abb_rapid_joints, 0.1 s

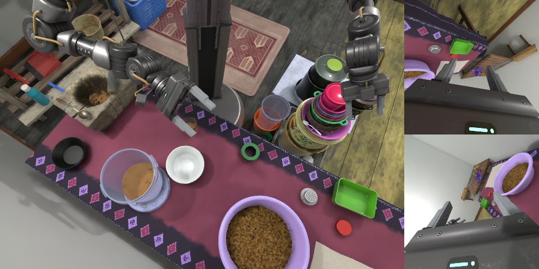R joints 17 43 -63 124 17 -21 -94, 481 -93 1104, 75 65 -13, 31 -52 -80, 96. L joints -9 40 -11 120 -2 -74 16, 466 446 988, 60 34 -73, 11 86 49, 68. Torso joints 932. Base. Camera 713 -112 1614, -35 4 -94, 11 99 0
T_ROB_R: MoveAbsJ [17.3,42.9,-63.0,123.8,17.3,-21.4,-94.2], vmax, fine, tool0;
T_ROB_R: g_MoveTo 96.3;
T_ROB_L: MoveAbsJ [-8.7,40.2,-10.9,119.8,-2.1,-74.2,15.5], vmax, fine, tool0;
T_ROB_L: g_MoveTo 68.0;
Set_torso [931.7];
Set_base [0.0,0.0,0.0];

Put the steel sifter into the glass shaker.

T_ROB_R: MoveAbsJ [17.4,42.9,-63.0,123.7,17.3,-21.4,-94.1], vmax, fine, tool0;
T_ROB_L: MoveAbsJ [-8.5,40.2,-11.3,119.6,-1.9,-74.2,15.5], vmax, fine, tool0;
Set_base [0.2,0.0,-6.3];
